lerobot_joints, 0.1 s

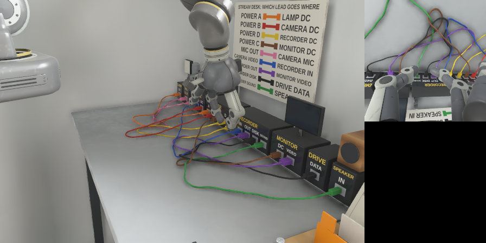R joints -5 49 -55 116 -88 -57 22, 504 -293 984, 26 3 -97, 23 97 9, 27, tips 0 -28 175, 30 124 158, 0 23 177, -30 119 162. Torso joints 879. Base. Camera -112 -824 1267, 62 71 -34, 75 -66 0
{"j1.pos": -5.2, "j2.pos": 48.7, "j3.pos": -54.6, "j4.pos": 116.1, "j5.pos": -87.8, "j6.pos": -57.4, "j7.pos": 22.0, "grip.pos": 18, "thumb_x.pos": 0.0, "thumb_y.pos": -27.8, "thumb_z.pos": 175.2, "index_x.pos": 30.3, "index_y.pos": 123.6, "index_z.pos": 157.7, "middle_x.pos": 0.0, "middle_y.pos": 22.8, "middle_z.pos": 177.3, "ring_x.pos": -30.3, "ring_y.pos": 118.7, "ring_z.pos": 162.2, "t1.pos": 878.8, "forward.pos": 0.0, "left.pos": 0.0, "turn_left.pos": 0.0}

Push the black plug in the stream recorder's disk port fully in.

{"j1.pos": -2.7, "j2.pos": 52.4, "j3.pos": -50.6, "j4.pos": 111.3, "j5.pos": -84.0, "j6.pos": -58.2, "j7.pos": 21.8, "grip.pos": 15, "thumb_x.pos": 0.0, "thumb_y.pos": -24.2, "thumb_z.pos": 176.1, "index_x.pos": 30.3, "index_y.pos": 125.2, "index_z.pos": 157.3, "middle_x.pos": 0.0, "middle_y.pos": 21.8, "middle_z.pos": 177.8, "ring_x.pos": -30.3, "ring_y.pos": 124.3, "ring_z.pos": 156.7, "t1.pos": 879.4, "forward.pos": 0.0, "left.pos": 0.0, "turn_left.pos": 0.0}
